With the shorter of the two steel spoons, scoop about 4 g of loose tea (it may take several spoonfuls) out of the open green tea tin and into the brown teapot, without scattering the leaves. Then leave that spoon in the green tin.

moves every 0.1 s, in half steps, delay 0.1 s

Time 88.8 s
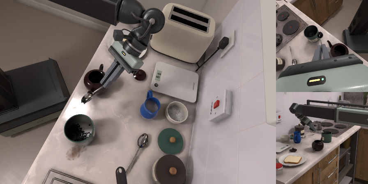C562 R492637326451575456435502576007e501587364

R512502584503486500500
R512504584503486500500
R510504583504484501500
R509504582504484501500
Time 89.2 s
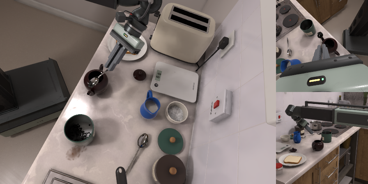C562 R495637344456576452427501568007e500587382

R507504570503488500500
R505504551503492500500
R504502527503496500500
R501502508
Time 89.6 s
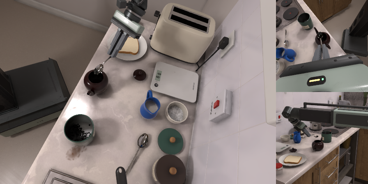C562 R496638359461577449421500561007e497587396

hold
hold
hold
R491526485521500496500
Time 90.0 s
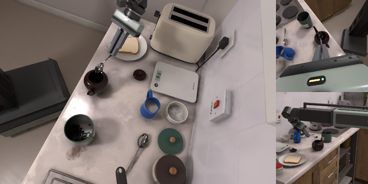C562 R496638360461577450420500561007e497587397

R485548470542502493500
R481550459552504493500
R482538462551506495500
R485526465548508495500
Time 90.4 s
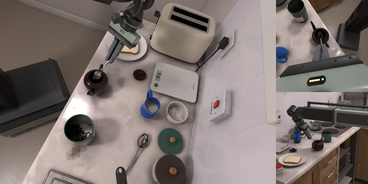C562 R494646354463588470421487560007e494587381

R488516464543510494500
R491510467540510491500
R493504471540510489500
R493500477535512485500
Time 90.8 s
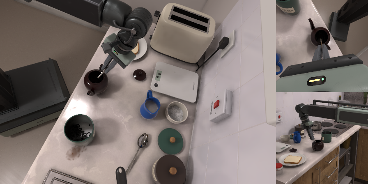C562 R491650347467594503424471558007e491587356

R495498481532512482500
R494496485529512477500
R496492486529514474500
R493488489528514469500
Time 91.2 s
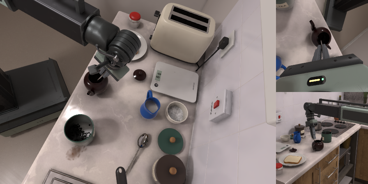C562 R490650343480594528425467557007e482587337

R491482492525512466500
R487476494520512462500
R484470495519512461500
R484468495517508463500
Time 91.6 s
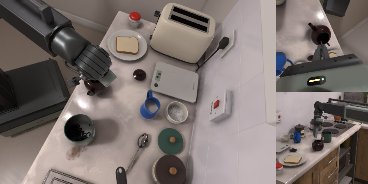C562 R488647341502590544423473558007e465587326

R485466496515506466500
R485468496514504470500
R483468496511502473500
R481466492510502475500
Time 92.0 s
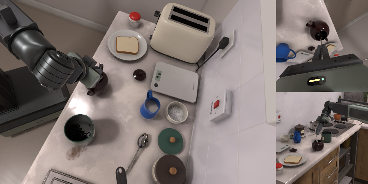C562 R485639340530579554421488560007e447587321

R482460491512502476500
R479452488516502474500
R478448482517500475500
R481460469512502482500
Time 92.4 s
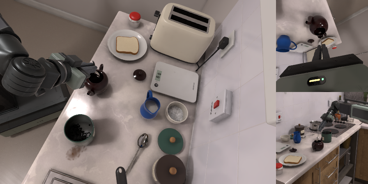C562 R481631338544566560421497561007e435587317

R488478454508504491500
R489488434504506495500
R485490416503508497500
R483492409503510497500
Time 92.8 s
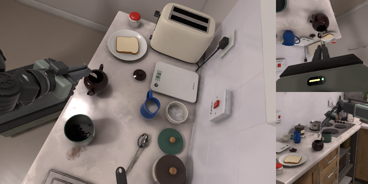C562 R477626328552558563422501563007e428587306

R483494409500510497500
R486498409498510499500
R487502407497510500500
R487506407496510502500
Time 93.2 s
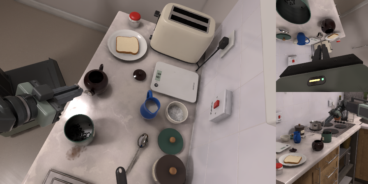C562 R474624309557556560427502568007e423587290

R488510410495510503500
R491510426495508503500
R494508444495506503500
R497506469
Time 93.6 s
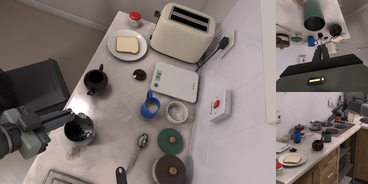C562 R472626291560558555431502573007e420587276

hold
hold
hold
R511534514486502511500
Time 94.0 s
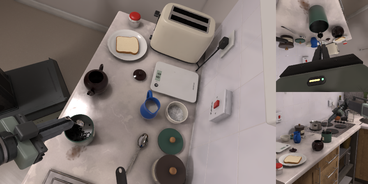C562 R471627287560560553432503573007e420586274

R521568528468502523500
R525582539456504529500
R524578537453504529500
R518564532453506526500
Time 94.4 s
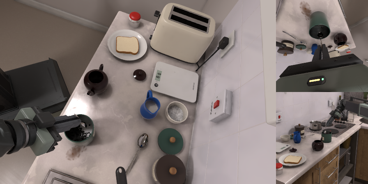C562 R475637291552576539433508574007e427586287

R514550527453508523500
R505534519455508520500
R498522512461508520500
R496516502468508518500
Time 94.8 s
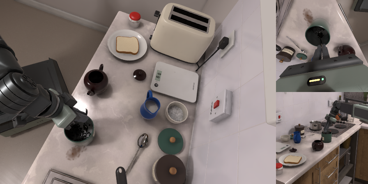C562 R478648297540591513434519572007e436587311

R495512496475508518500
R498510490480508522500
R501508486484508526500
R501508486490506528500
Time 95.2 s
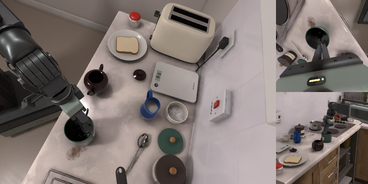C562 R477651297525596488435526571007e442587323

R502508488496504527500
R505506491499504527500
R508502496500504528500
R508498499497504526500
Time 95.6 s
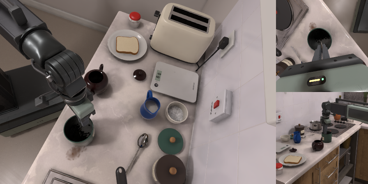C562 R477653294508598483433518572007e455587323

R509494502493502525500
R511486506487502526500
R516478513480502528500
R519470515475502531500
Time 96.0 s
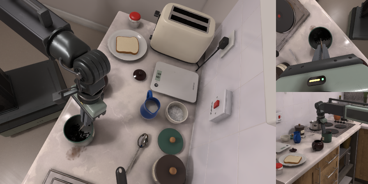C562 R479651295486597478432507573007e469587325

R520460516474502533500
R525450517473502537500
R528442523473502537500
R522458536480500525500
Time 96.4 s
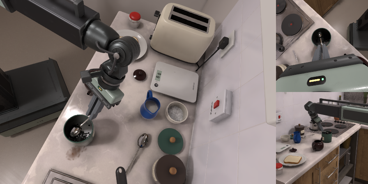C562 R484643298464585461432505573007e486587337

R515480548491498511500
R510494567499494504500
R513496583500494503500
R517496591500494503500
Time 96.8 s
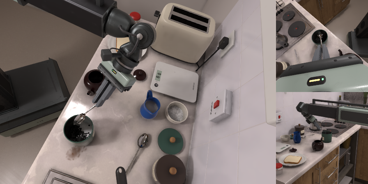C562 R488638308455576453430503572007e495587351

R517498591500492503500
R517500591502492501500
R515500592502492501500
R515502592502494501500
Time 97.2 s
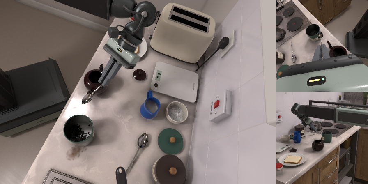C562 R491637328457575450426503567007e496587369

R515502592504494501500
R517504593504492501500
R515506589504492498500
R514506575504494498500
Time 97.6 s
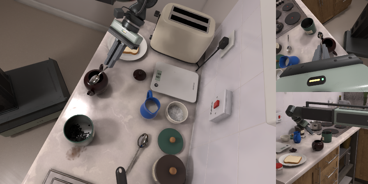C562 R494637347459576449423501563007e497587387

R509504556503496500500
R505502529
hold
R500500500
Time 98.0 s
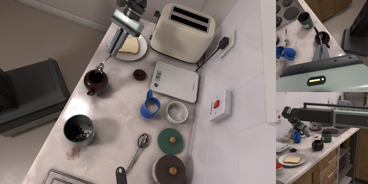C562 R496638360462577449420501560007e497587398

hold
hold
R500500500
hold
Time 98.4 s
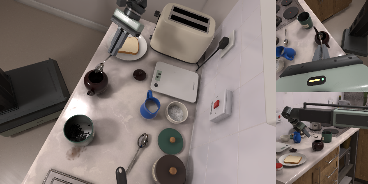C562 R496638360462577449420501561007e497587398

R496514492513500500500
R488538477534500496500
R482550465549504493500
R482546462553506494500
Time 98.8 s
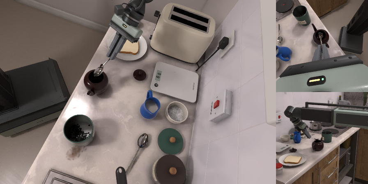C562 R494643357462584462421492560007e496587391

R486532463551506495500
R486520463546508494500
R488512464542510493500
R491506470539510490500
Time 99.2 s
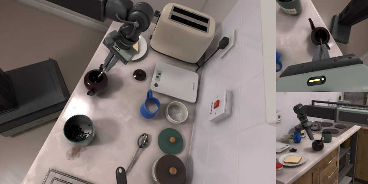C562 R491649349465593496423474558007e492587364

R493502474536512488500
R495498478533512485500
R495496483532512480500
R496494486530514475500
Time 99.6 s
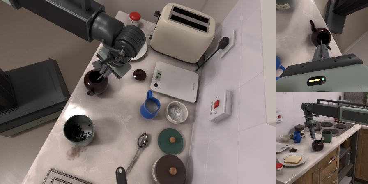C562 R490650343475594523425466557007e487587343

R493490489527514470500
R492486491525514466500
R488480493525512463500
R487472494523510462500
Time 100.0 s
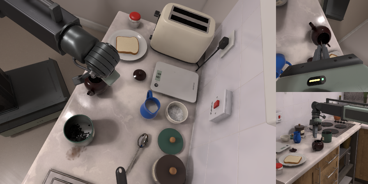C562 R489647341499590543423472558007e472587329

R485468496517510463500
R485466496515508466500
R483466496512504469500
R484468495511504470500
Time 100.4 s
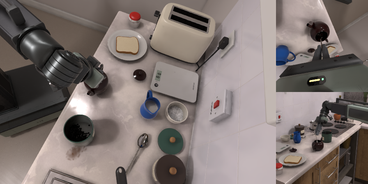C562 R485641340525581553421485560007e453586322

R482468493511504473500
R482464493512502476500
R480458489513500474500
R479448485517500473500
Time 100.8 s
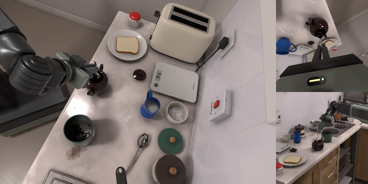C562 R482635339539572558421494561007e439587318

R479454475516500477500
R485470462511498486500
R488486444
R489490424505496497500
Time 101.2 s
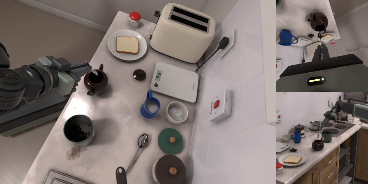C562 R478626332549559565420501560007e430586310

R488492410504496495500
R487494407503496497500
R487498407501496498500
R487500407498496499500
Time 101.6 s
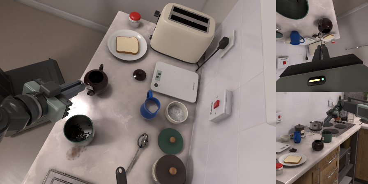C562 R475624313548556568418501557007e430587292

R487504407496496499500
R489508409494496501500
R490510417495496503500
R493510432495496503500
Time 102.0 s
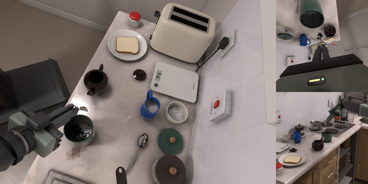C562 R473625294546557568416503555007e430587273

R496508458
R498504480
R500502497497500500500
hold
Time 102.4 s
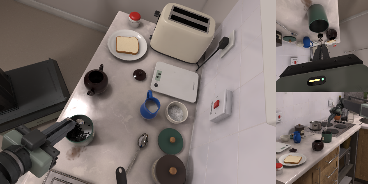C562 R472626286544559568415503553007e431587263

hold
R504534514481490508500
R509568528460478514500
R510582539447474514500
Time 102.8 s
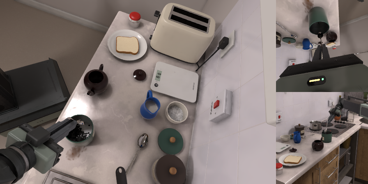C562 R472629287542563565414504551007e433587265

R504578539444476509500
R495564537446478503500
R492548529447478498500
R488532518452478492500
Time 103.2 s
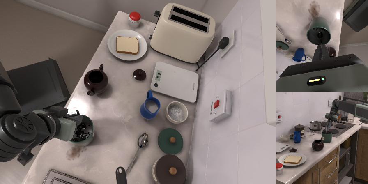C562 R473645295527586542406514531007e441587287

R484522507456480490500
R488514498464492494500
R495510493468502498500
R505510491471508505500
